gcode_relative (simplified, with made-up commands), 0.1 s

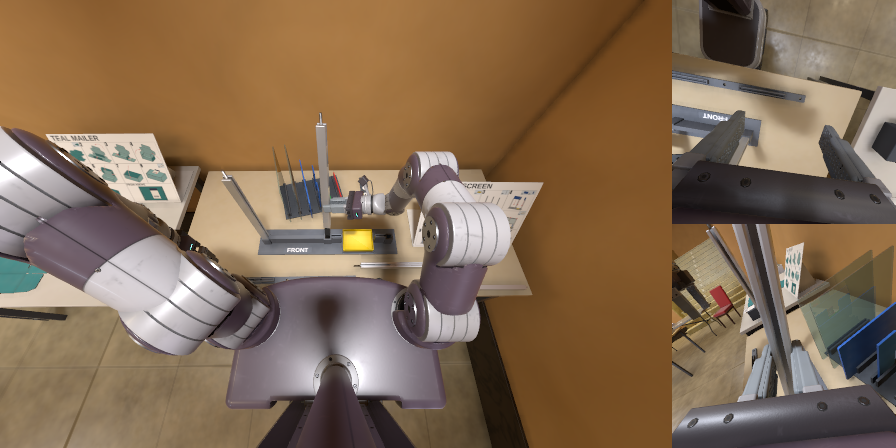R 428 29 999, 12 97 -22, 95 -17 -26, 22. L 204 394 1050, -4 -1 -100, -2 100 -1, 94. Base. Head 0 62. Camera 6 1 1655, 47 0 -88, 0 -100 0

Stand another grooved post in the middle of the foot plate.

T1 G91 G1 X-2.2 Y0.8 Z-5.2 A0.3 B-3.5 C2.3 S0.0
